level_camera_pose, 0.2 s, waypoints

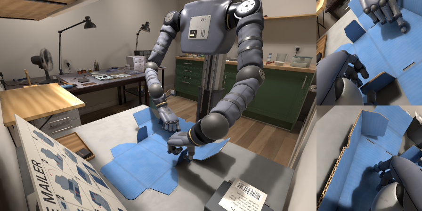R 65 428 671, 0 100 0, 61 0 -79, 71, tips 16 -12 123, 15 105 124, 6 43 75, -10 40 66, -22 39 60. L 83 403 468, -5 100 6, 69 7 -72, 13, tips 17 -27 107, 17 -67 108, 6 -43 74, -10 -40 66, -22 -39 59. Base. Camera 440, 0 39 92, 100 0 0
R516607418500600500561500421071t500500500i500500500m500500500r500500500l500500500 L521601367495600506569507428013t500500500i500500500m500500500r500500500l500500500 B500500500

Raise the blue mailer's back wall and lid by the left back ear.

R516610419500600502562502421075t498498499i502502499m500501500 L521601367496600506569507428013l501500499
